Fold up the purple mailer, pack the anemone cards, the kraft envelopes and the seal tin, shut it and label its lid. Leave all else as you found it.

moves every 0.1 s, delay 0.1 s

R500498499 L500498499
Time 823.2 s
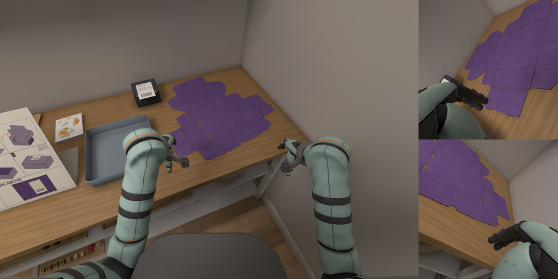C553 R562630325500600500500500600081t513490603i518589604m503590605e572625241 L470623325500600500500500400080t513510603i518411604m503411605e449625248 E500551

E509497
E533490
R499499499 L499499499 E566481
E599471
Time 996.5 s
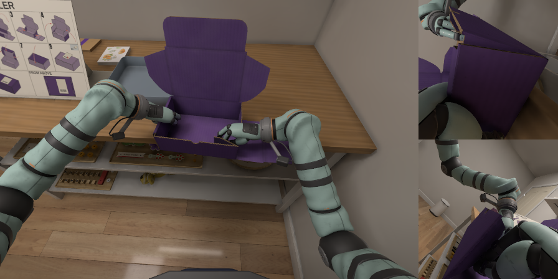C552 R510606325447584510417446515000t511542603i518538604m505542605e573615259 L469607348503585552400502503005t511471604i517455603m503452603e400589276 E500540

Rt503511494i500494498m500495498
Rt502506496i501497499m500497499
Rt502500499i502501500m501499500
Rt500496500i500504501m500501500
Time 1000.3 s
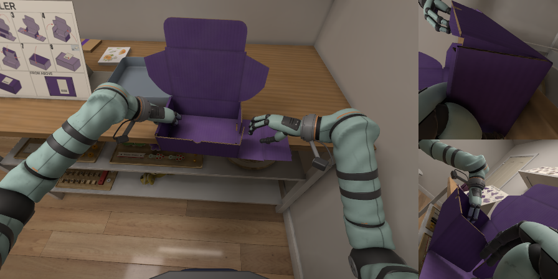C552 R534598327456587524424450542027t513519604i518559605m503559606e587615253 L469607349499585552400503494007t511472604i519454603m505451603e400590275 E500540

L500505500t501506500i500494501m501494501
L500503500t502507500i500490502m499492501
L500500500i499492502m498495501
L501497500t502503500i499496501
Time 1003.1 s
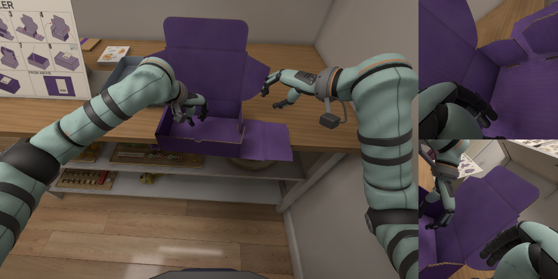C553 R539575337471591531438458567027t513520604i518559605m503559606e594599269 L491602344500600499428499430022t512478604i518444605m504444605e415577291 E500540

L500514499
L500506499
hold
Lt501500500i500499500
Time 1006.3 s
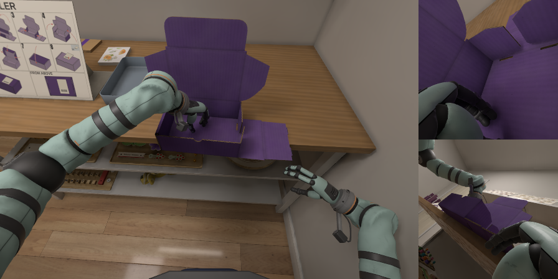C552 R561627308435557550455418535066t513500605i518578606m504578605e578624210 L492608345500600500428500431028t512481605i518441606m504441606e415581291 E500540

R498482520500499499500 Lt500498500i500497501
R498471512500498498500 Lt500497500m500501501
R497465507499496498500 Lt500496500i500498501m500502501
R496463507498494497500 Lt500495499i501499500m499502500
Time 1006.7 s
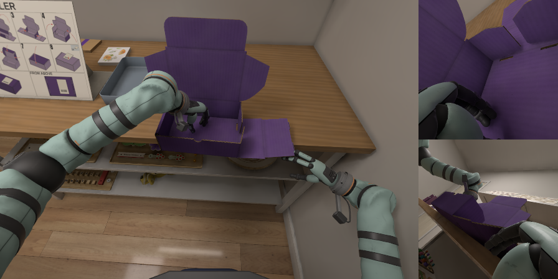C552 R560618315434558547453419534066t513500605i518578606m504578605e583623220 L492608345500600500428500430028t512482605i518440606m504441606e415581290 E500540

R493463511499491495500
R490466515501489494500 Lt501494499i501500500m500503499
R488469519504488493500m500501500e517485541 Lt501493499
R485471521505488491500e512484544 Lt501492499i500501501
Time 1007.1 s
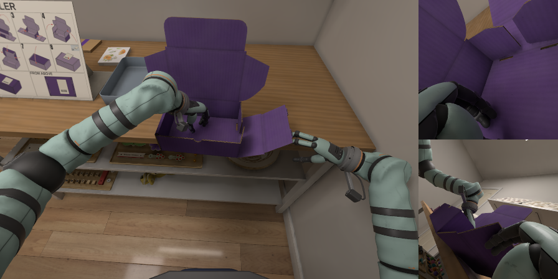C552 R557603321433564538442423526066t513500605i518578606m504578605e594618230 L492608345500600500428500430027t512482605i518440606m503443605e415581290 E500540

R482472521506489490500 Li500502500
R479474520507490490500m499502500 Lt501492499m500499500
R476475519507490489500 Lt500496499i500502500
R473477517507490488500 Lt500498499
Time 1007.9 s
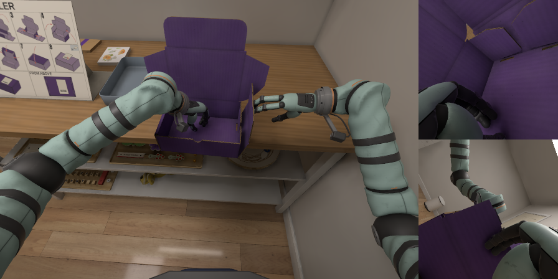C552 R536585336445576533418444491066t513500605i518578606m503579605e597601265 L492608345501600500428501430019t513475603i518442605m504443605e415581290 E500540

R473499507505500498500e480504511
R476505507505500499500m501499500e478508507 Lt500502501i500503500
R478511507505500500500i500502499 Lt500503501
R481516507505501498500i500503499
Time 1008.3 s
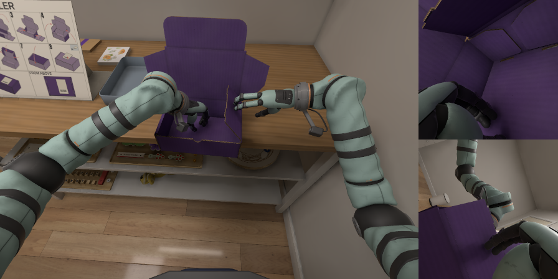C552 R526586339447575538416447487066t513500605i518577606m503579605e589602270 L492608345501600500428501430020t513476604i518442605m504443605e415581290 E500540

R484520507505502495500 Lt500504501
R489521505504504492500
R493519503503507488500 Lt500505501i500504500
R496515501503508485500
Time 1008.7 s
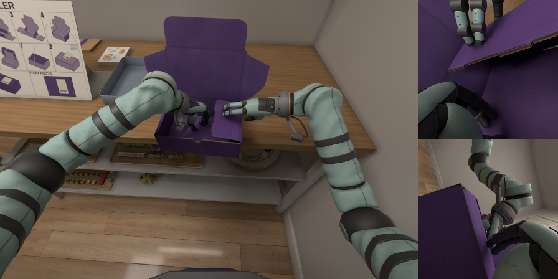C552 R520595342455577545411456487067t513500605i518581605m504579605e583605269 L492608345501600500428501430020t513476604i518442606m504443605e415581290 E500540

R499511500502508485500i500498501
R500506500501506489500 Lt500505500
Ri500497501
Ri500496501
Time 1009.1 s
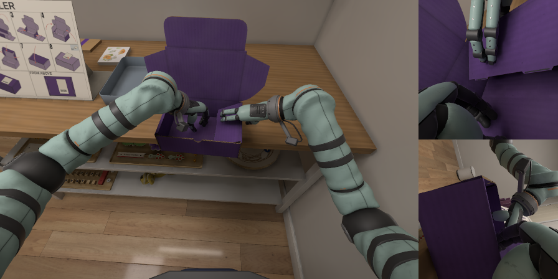C552 R521599342474582551404473495068t513500605i517581605m504579605e584605269 L492608345501600500428501430023t513479604i518442606m504443605e415581290 E500540

Li499505498
Ri500496501
Ri501495500
R500502500499502498500t500504500i500499500m500494500 Lt500501501
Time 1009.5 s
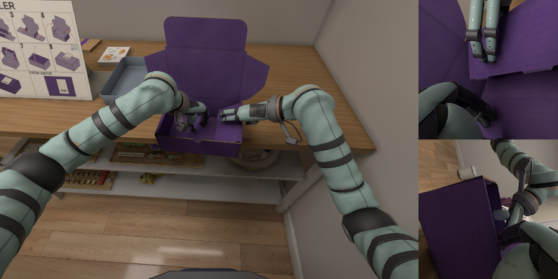C552 R521599342474582551404473495067t513500605i517580605m504579605e584605270 L492608345501600500428500430022t513480604i517446604m504443605e415581290 E500540

R501505500498503494500t500510500i500501500m500489500 Lt499501501i501498501
R501506499497504492500t500510500m500488500e499497504 Li501497501
R500506499496505492500t500510500m500498500 Lt499501501
R501506499497505491500t500509500m500502500 Li500497501
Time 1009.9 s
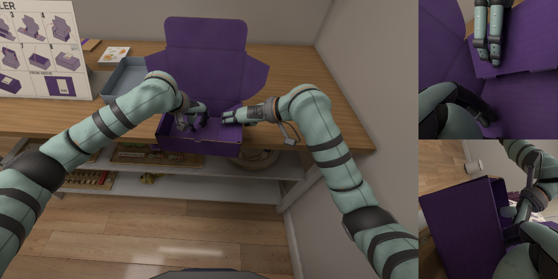C552 R521601342482585549402479500057t513507605i517581605m504572605e585604270 L492608345500600500428500430022t513479604i518446605m504443605e415581290 E500540

R502507499497504491500t500501500i500497501m500498500 Lt499501501
R502507499496504492500t500501500i500495501m500495500 Lt499501501i500497501
R501506500496505491500t500502499i500494500m500492499
R501505500498504493500 Li500496501
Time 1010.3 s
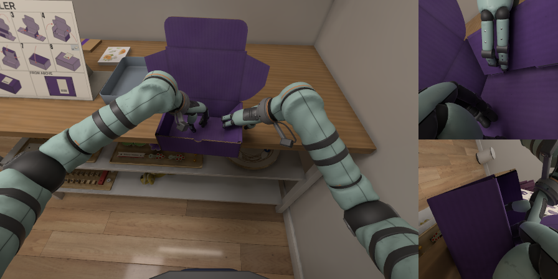C552 R522605342498589545401494508049t513513605i517577606m503571605e585602273 L492608345500600499428499430021t513478605i518445605m504443605e416581290 E500540

Rt500503500i500497500m500495500
R500500500499500499500t500504500i500496500m500495501
Rt500505499i500495500m501495500 Li500496500
Rt501507499i500494500m501494500
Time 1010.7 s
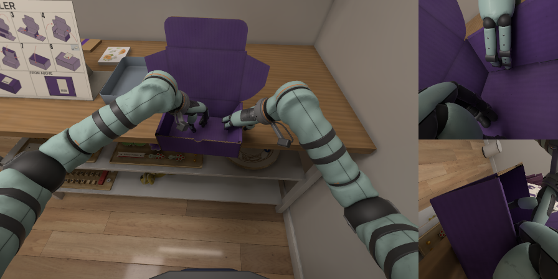C552 R523605341503590544401498511039t513517604i517572606m503566605e585601274 L492608345500600499428499431021t513478605i518445605m504443605e416581290 E500540

Rt501508498i500494499m500493499 Li500496500
Rt501508499i500494499m500492499
Rt500508498i500493499m500492499 Lt498501500
Rt500508498i500493499m500491498
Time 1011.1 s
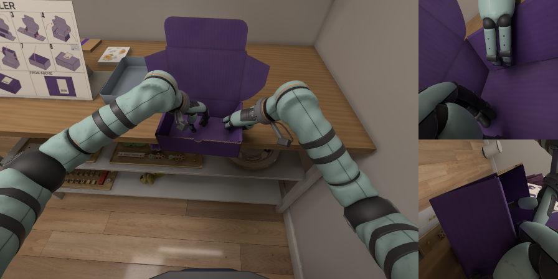C552 R523606341503590544401499511026t514526603i517565605m503562605e585601274 L492608345500600499428499430023t513478605i518441605m504443605e416581290 E500540

Rt500508498i500493499m500490498 Li500500501
Rt500508498 Lt498501500
Rt500505499i500497500m501493499
Rt500502500i501500500m501494499 Li501500500
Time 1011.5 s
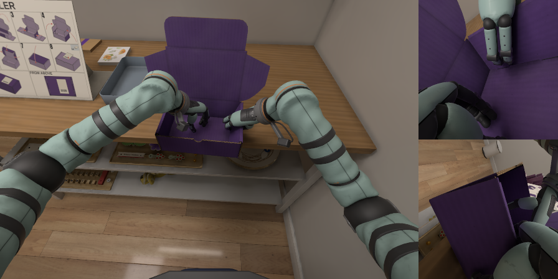C552 R523606341503590543401498511022t513526603i517563605m503560605e585601274 L492608345500600500428500430023t513479605i517442606m504443605e416581290 E500540

Rt501513496i500492499m501491498
Rt501515495i500491498m500490497 Li501500500
R500499500t501517494i499489498m500488497 Li500501500
R499498500501500500500t502518494i500489498m500487497 Lt497500499
Rt502519493i500489498 L499506499
Rt502521492i500488497m501487496 Li500501500
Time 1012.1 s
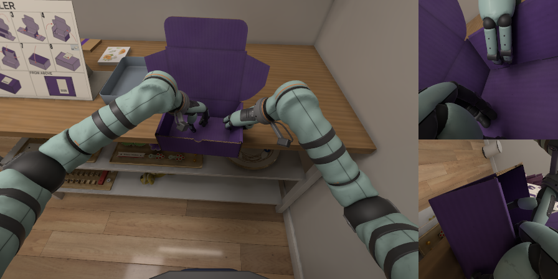C552 R522605341503590544401498511021t514526603i517561605m503559606e585601274 L492608345500600500428500430024t513479605i518442605m504443605e415581290 E500540

R499498500t502523491i499487497m501486496 Lt498499500
R499497500501501500500
R499497500t502525489m500486495
R498497500t502526489i500488497 Lt499498500
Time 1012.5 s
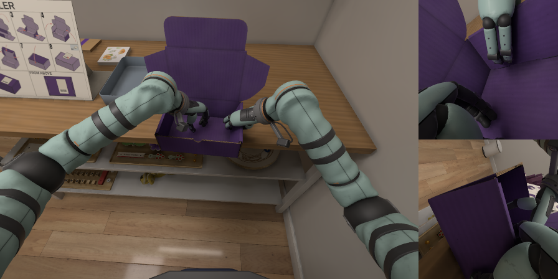C552 R522605341504589545401498511019t514527604i517559605m504557606e585601274 L492608345501600500428501430023t512479604i518443605m504443605e415581290 E500540

Rt502527488 Li501502500
Rt502527487i500491497 Lt500498500i501502501
R497496500t503529485i499488496m501487495 Li501501501
Rt503529485m501487495 Lt501497500
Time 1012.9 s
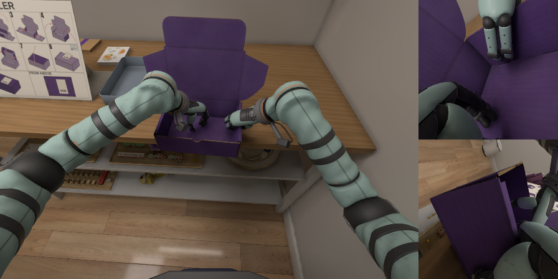C552 R522605341504589545401499511010t514530603i518554604m503553605e585601274 L491608345500600500428500430023t511480604i518445605m504443605e415581290 E500540

Rt502526486i500491497m500488495 Lt502496500i501497501
Rt502528485i500490497m500488495 Lt503496500
Rt502529483i500490496m500487494 Lt503495500i500496501
R498498501503500501500t502528484 Li500496501
R499500502506499501500t501524487i500493497m501489495 Lt504495500i500495501
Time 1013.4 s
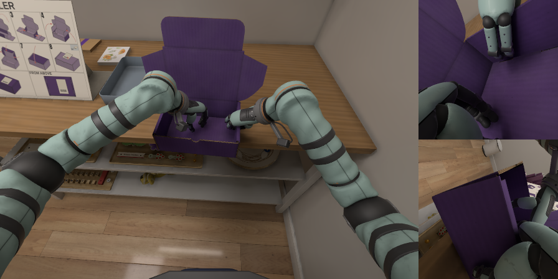C552 R522605341504589545401499511004t515533603i517550603m503549605e585601274 L491608345500600500428500430022t510479605i518446605m504443605e415581290 E500540

R499501503507499501500t501521490i500496499m502490496
R499503503506499501500t501519491i500498499m502491496 Lt505496500i501495501
R500504503504500501500t500518492i500499500
R500506503503500501500t499517493m500492496e495508494 Li501496500
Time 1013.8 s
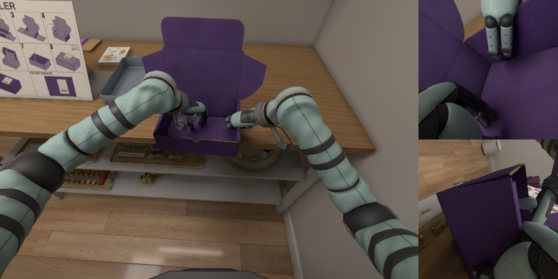C552 R522605343502585553401496509004t515533603i517550603m504549605e585603272 L491608345500600500428500430020t511477605i517444606m504443605e415581290 E500540

R499509503t499516493i500499500 Lt505499499
R499511503t500515494i500496499m500492497
R500512503i500496498 Lt505500500
Rt501515494m500493497 Lt504501500i501497501
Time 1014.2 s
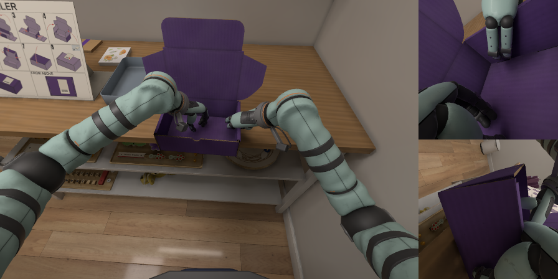C552 R522606343502585553401496510005t514532603i518550603m503549605e584605272 L491608346500600500428500430019t513475604i518443605m504443605e415581291 E500540

hold
R500511503502499500500i500498499 Lt502502501
Rt501515494 Lt501503501
hold
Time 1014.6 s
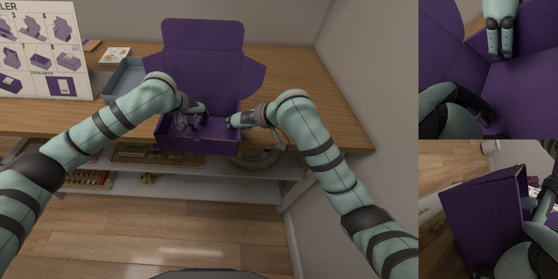C552 R522606343502585553401496510004t514532603i518549603m503549605e584604272 L492608346500600500428501430019t515475604i518443605m504444605e416582291 E500540

Lt500504501
hold
Rt501507498i500499500m500497499 Lt499504501
Rt501500500i500499500m500499500 Lt499505501
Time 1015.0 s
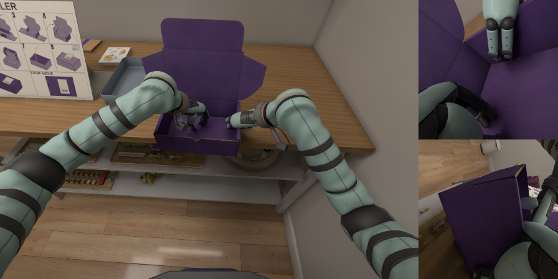C552 R522606343502585553401496510005t513532603i518550603m503549605e584604272 L492608346500600500428500430020t514476604i518443605m504444605e416581291 E500540

Rt500499500i500501500m500501500
Rt500499500i500502500m500502500 Lt499506501
Rt500499499i500503500m500503500 Lt498506501i501497501
Rt500499499i500504500m500503500
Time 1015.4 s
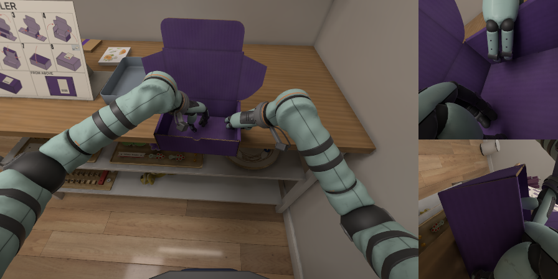C552 R522606343501585553401495510009t513529604i518551603m503550605e584604272 L492608346500600500428500430020t514476604i518443605m504444605e416581291 E500540

Rt500498500i500502500m500503500 Lt498507502i501497502
Rt500499500i500499500
Ri500497500 Lt497507501
Rt500498501i500498501m500503500 Lt497507501
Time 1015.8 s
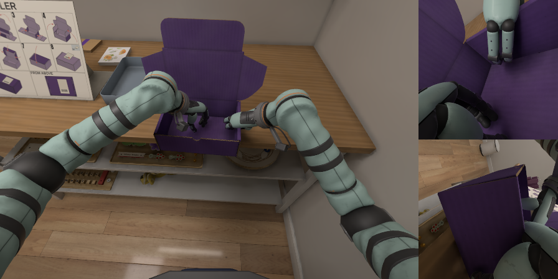C552 R522606343501585553401495509013t513527603i518552603m503553605e584605271 L492608346501600500428501430020t514477605i518444606m504443605e416581291 E500540

Rt500496501i500502502 Lt497507500
Ri500504502 Li500495500
R502508503t500497500i500504501 Lt497506500
R502505503
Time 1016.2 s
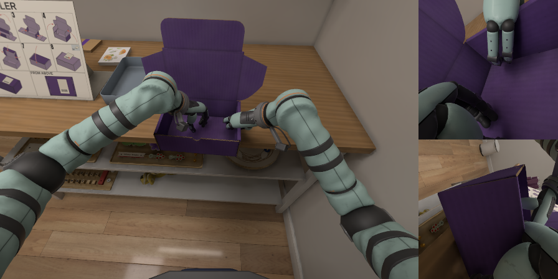C552 R522606343501585553401495509019t513524604i518554605m503556605e584605271 L492608345501600500428501430023t513479605i518444606m504443605e416581291 E500540

R502503502t500499500i500502500
R502501502 Lt498504501
R501495501
R501488500 Lt498503501i501495501
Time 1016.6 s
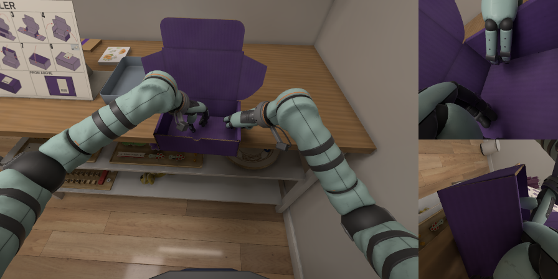C552 R522605343501584554401496509021t513523604i518556605m503556605e584604271 L492608345500600500428500430023t512480605i518444605m504443605e416581290 E500540

R500477499
R500465496e502484514 Lt498502500
R500462495e503482516 Lt499501500
R499465495e503481515
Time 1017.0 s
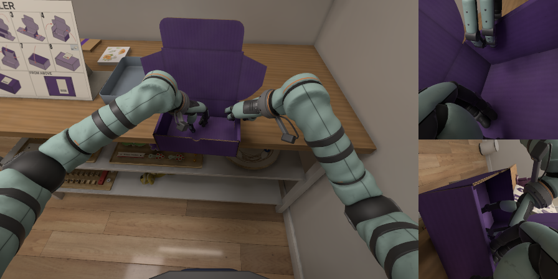C552 R522594342501584555401495509021t513522604i518557605m503556605e585600275 L492608345500600500428500430024t512480605i518443605m504443605e415581290 E500540

R500476497 Lt499500500
R500489499
Li500497501
Lt499499500
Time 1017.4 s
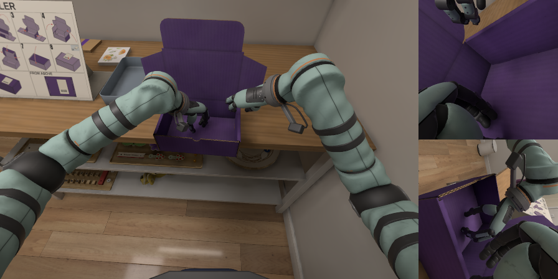C552 R522586341501584555401496509021t513522604i518557605m503556605e587594279 L492608345500600500428500430024t512480605i518443605m504443605e415581290 E500540

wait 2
Lt499498500i500497501
hold
R500500501 Lt499497500i500498501
hold
R500500500
Lt499497500
R501499500499500501500t500502500i500498500m501497500 Lt499496499i499498500
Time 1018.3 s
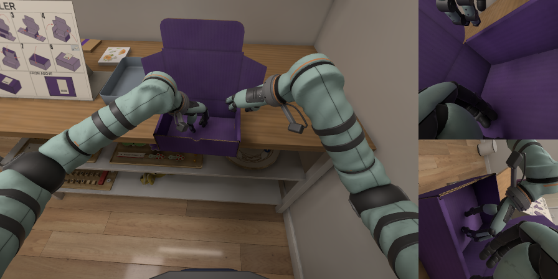C552 R522586341501584555401496509021t513522604i518557605m503556605e587594279 L492608345501600500428500430024t512480605i518443606m504443605e415581290 E500540

R506496502498502506500t500504500i500496500m501495500
R513492504496505512500m500495500 Lt500496499
R516491504494506515500t500503500i500496500m500495500 Li500499500
R516491504494506516500t500503500i500496500m500495500 Lt500495499
